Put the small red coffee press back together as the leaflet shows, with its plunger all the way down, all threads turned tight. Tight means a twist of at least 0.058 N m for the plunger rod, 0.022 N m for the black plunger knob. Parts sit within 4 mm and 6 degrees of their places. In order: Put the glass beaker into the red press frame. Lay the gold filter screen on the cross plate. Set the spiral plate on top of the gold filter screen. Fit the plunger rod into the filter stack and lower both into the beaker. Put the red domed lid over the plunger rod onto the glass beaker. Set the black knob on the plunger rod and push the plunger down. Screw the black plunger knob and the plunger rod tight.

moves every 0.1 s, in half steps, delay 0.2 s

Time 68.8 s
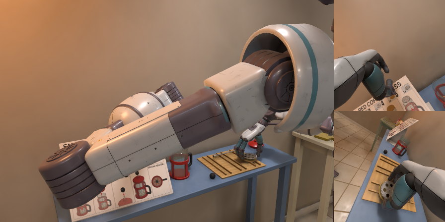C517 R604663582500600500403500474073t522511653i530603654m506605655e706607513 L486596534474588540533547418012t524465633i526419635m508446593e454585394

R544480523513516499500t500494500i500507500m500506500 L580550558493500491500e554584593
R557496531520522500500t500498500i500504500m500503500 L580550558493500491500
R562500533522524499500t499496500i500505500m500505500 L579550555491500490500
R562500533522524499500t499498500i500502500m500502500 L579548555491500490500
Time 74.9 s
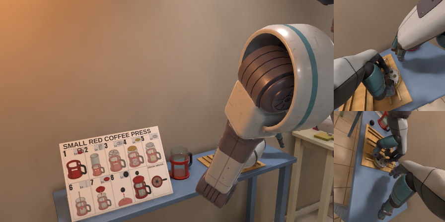C517 R633659599509594533401505513119t521486652i534629654m509630654e730604499 L603668583514599507545500411012t524465633i526419635m508446593e541634462

L500506500
L500504500
L500504500
L500506500
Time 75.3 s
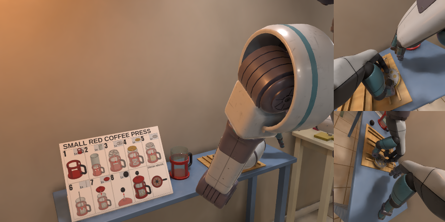C517 R633659599509594533401505513119t521486652i534629654m509630654e730604499 L603669583514599507545500411012t524465633i526419635m508446593e542634462

hold
L500506500
hold
L500500500t500501501
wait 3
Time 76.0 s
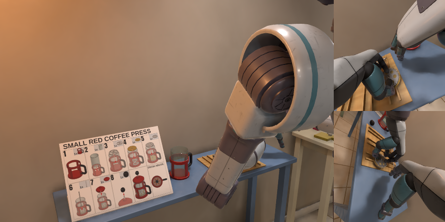C517 R633660599509594533401505513119t521486652i534629654m509630654e730604499 L603669583514599507545500411011t524464633i526419635m508446593e542634462

Lt500501501
hold
L500500500
L500486500t500501500
L497470501
R500500500 L486454512500498500500
L472454525t500500499
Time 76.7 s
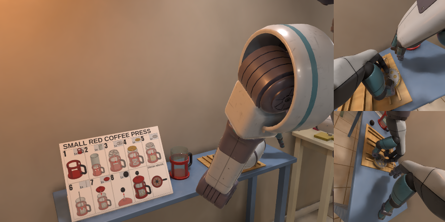C517 R633660599509594533401505513119t521486652i534629654m509630654e730604499 L603667583514599507545500411013t524465634i526419635m508446593e542634463

L453466543
L435486555t500499500
L429496561499500502500e469472532
L435498557e471472531
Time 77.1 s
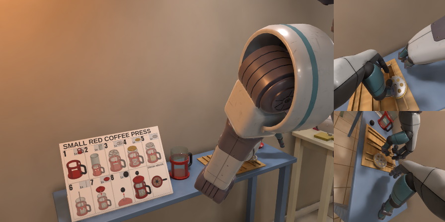C517 R633659599509594533401505513119t521486652i534629654m509630654e730604499 L596659590514599507546500411013t524465633i526419635m508446593e538630468

L451494544500500500500
L467498527
L483500514
hold
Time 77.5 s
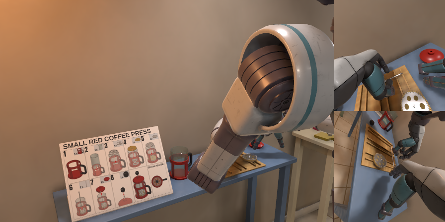C517 R633660599509594533401505513119t521486652i534629654m509630654e730604499 L584658600513599506545499411012t524465633i526419635m508446593e534625473

hold
hold
L501516498
L501534498
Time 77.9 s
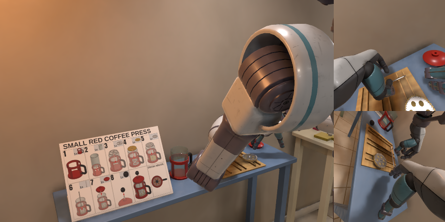C517 R633660599509594533401505513119t521486652i534629654m509630654e730604499 L582658602513599506546500411012t524465633i526419635m508446593e534625473

L503550499
L503554499
L503548499
L500534500
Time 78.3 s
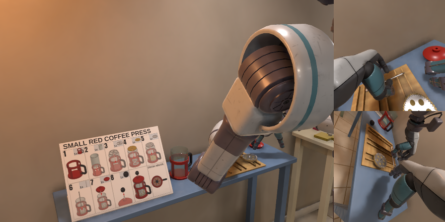C517 R633660599509594533401505513119t521486652i534629654m509630654e730604499 L583667601513599506545499411012t524464633i526419635m508446593e536627471

L500516500
hold
hold
hold
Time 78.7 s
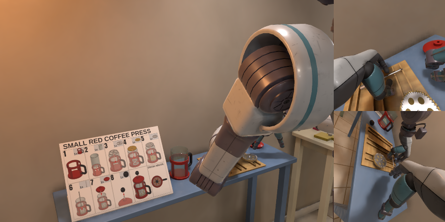C517 R633659599509594533401505513119t521486652i534629654m509630654e730604499 L583672601513599506546500411012t524465633i526419635m508446593e536628470

L500502500
hold
L502504501
L502504501
L502506501
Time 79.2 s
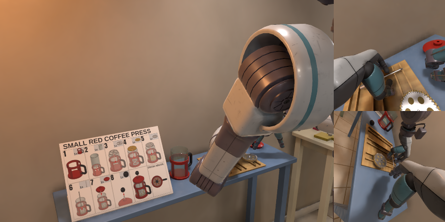C517 R633660599509594533401505513119t521486652i534629654m509630654e730604499 L582672601513599506546500411012t524465633i526419635m508446593e536628470

L500506500
L500506500
L500504500
L502504501
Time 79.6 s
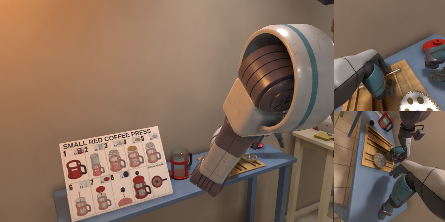C517 R633660599509594533401505513119t521486652i534629654m509630654e730604499 L583673601513599506546500411012t524465633i526419635m508446593e537628470

L502504501
L500504500
hold
hold
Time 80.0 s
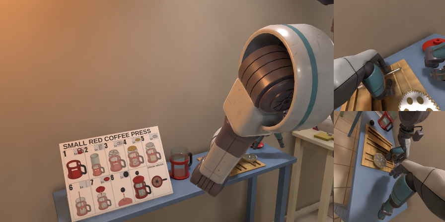C517 R633660599509594533401505513119t521486652i534629654m509630654e730604499 L583674602513599506546500411012t524464633i526419635m508446593e537628470

L498490499t500501500
L498480499503500499500t500497499i500504499m500500498
L497482501t501493497i501507497m500501496
Lt501490496i502509496
Lt500500501i500500501m500500501
